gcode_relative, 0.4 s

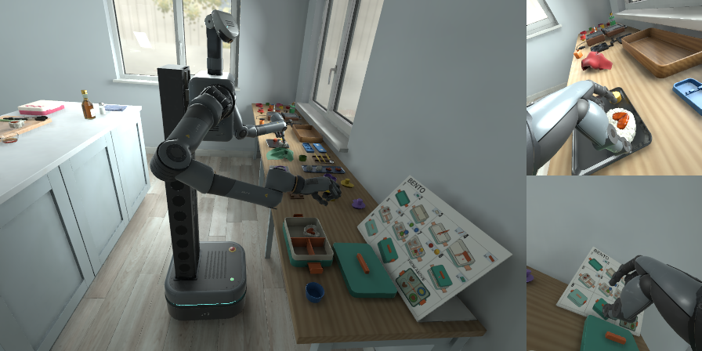R 487 -387 200, 67 0 -75, 74 -16 66, 22, tips 17 20 124, 26 74 125, 6 44 75, -13 40 67. L 506 657 50, 35 -1 -94, 3 -100 2, 54, tips 17 2 124, 28 -94 125, 6 -44 75, -13 -40 67. Base. Camera 124 -1113 669, 13 88 -46, 99 -10 8

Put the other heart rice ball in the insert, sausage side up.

T1 G91 G1 X0.0 Y0.0 Z0.0 A0.0 B0.0 C0.0 S21.8
T2 G91 G1 X0.0 Y-1.2 Z-22.4 A0.0 B0.0 C0.0 S53.6
